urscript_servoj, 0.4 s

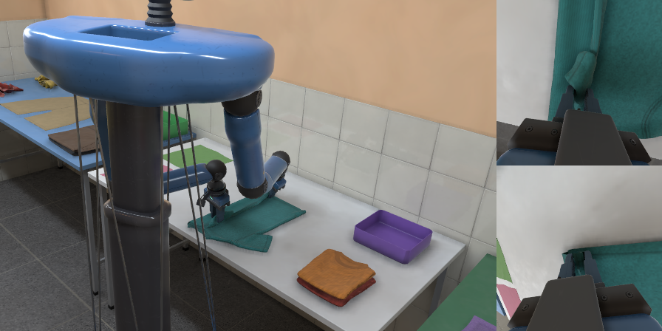R joints 2 18 73 17 -66 24, 635 -174 27, 42 26 -87, -41 -81 -43, 22. L joints -52 -1 101 -13 -93 23, 350 -51 31, 24 5 -97, -44 -88 -15, 24. Torso joints 708. Base. Camera -1140 -636 953, 87 28 -40, 32 -94 5
servoj([0.0352, 0.3061, 1.2674, 0.3025, -1.1549, 0.4262]) # right
rq_move(196) # right
servoj([-0.9083, -0.0111, 1.7548, -0.2203, -1.6299, 0.4031]) # left
rq_move(190) # left
set_torso([0.708])
set_base([0.000, 0.000, 0.0000])

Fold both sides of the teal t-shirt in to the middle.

servoj([0.0428, 0.3016, 1.2777, 0.3053, -1.1626, 0.4204]) # right
servoj([-0.9108, -0.0092, 1.7578, -0.1981, -1.6250, 0.4106]) # left
rq_move(174) # left
set_base([0.000, 0.000, -0.0001])
